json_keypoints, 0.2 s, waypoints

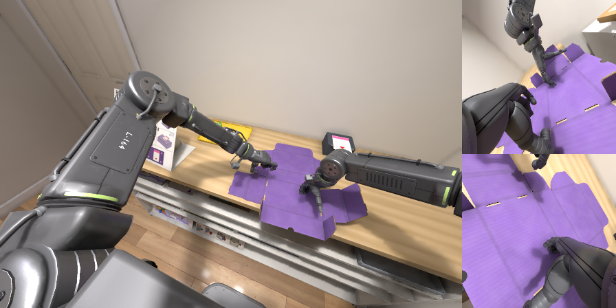R 501 -138 39, -48 -21 -85, 78 34 -53, 81, tips 13 -26 94, 18 103 95, 4 103 95, -10 105 93, -24 101 75. L 552 51 72, 8 -24 -97, -31 91 -26, 31, tips 12 -9 91, 13 -69 92, 5 -37 62, -8 -34 55, -18 -33 50. Base. Camera 124 29 566, 67 26 -69, 37 -93 0
{"right": {"points": [558.1, -112.6, 140.8, 461.4, -155.6, 65.1, 539.7, -121.1, 12.3], "thumb": [12.8, -25.6, 94.4], "index": [17.6, 103.3, 95.4], "middle": [3.8, 103.1, 95.0], "ring": [-10.4, 105.0, 92.5], "little": [-24.5, 100.9, 74.5]}, "left": {"points": [541.7, 79.7, 187.8, 543.8, 74.4, 65.2, 560.0, 27.3, 78.3], "thumb": [12.5, -8.9, 90.9], "index": [12.7, -69.2, 91.6], "middle": [5.4, -36.7, 62.2], "ring": [-8.4, -33.6, 55.2], "little": [-18.1, -32.6, 50.1]}, "base": [0.0, 0.0, 0.000]}

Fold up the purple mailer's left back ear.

{"right": {"points": [561.8, -112.1, 126.3, 461.3, -156.9, 56.8, 536.6, -123.4, -0.8], "thumb": [13.0, -25.3, 94.4], "index": [18.3, 102.2, 96.2], "middle": [3.6, 123.9, 85.0], "ring": [-10.5, 105.8, 91.8], "little": [-24.1, 101.0, 74.4]}, "left": {"points": [600.6, 102.2, 147.5, 601.2, 103.1, 24.8, 617.5, 55.5, 35.2], "thumb": [12.3, -8.8, 90.9], "index": [12.5, -69.3, 91.6], "middle": [4.8, -36.7, 62.0], "ring": [-7.8, -33.6, 55.3], "little": [-18.0, -32.6, 50.8]}, "base": [0.0, 0.1, 0.000]}
